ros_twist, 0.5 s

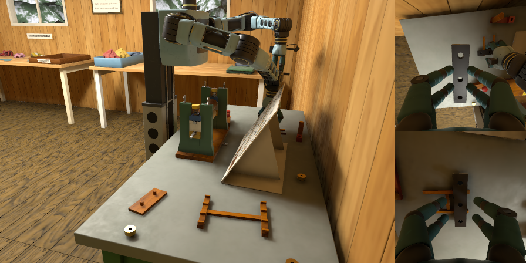R 451 28 42, 0 0 -100, -100 -6 0, 46, tips 18 -31 131, 19 31 131, -19 31 131, -19 -31 131. L 461 182 269, 0 0 -100, -10 -100 0, 21, tips 18 19 130, 19 -19 130, -19 -19 130, -19 19 130. Base. Camera 468 -1286 481, -26 90 -36, 96 28 1

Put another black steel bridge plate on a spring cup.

right_twist: {linear: {x: -0.001, y: -0.002, z: -0.035}, angular: {x: 0.00, y: 0.00, z: -0.02}}
right_gripper: {position: 0.046}
right_thumb: {thumb_x: 0.000, thumb_y: 0.000, thumb_z: 0.000}
right_index: {index_x: 0.000, index_y: 0.000, index_z: 0.000}
right_middle: {middle_x: 0.000, middle_y: 0.000, middle_z: 0.000}
right_ring: {ring_x: 0.000, ring_y: 0.000, ring_z: 0.000}
left_twist: {linear: {x: 0.000, y: 0.000, z: 0.000}, angular: {x: 0.00, y: 0.00, z: 0.00}}
left_gripper: {position: 0.006}
left_thumb: {thumb_x: 0.000, thumb_y: 0.000, thumb_z: 0.000}
left_index: {index_x: 0.000, index_y: 0.000, index_z: 0.000}
left_middle: {middle_x: 0.000, middle_y: 0.000, middle_z: 0.000}
left_ring: {ring_x: 0.000, ring_y: 0.000, ring_z: 0.000}
cmd_vel: {linear: {x: 0.000, y: 0.000}, angular: {z: 0.000}}
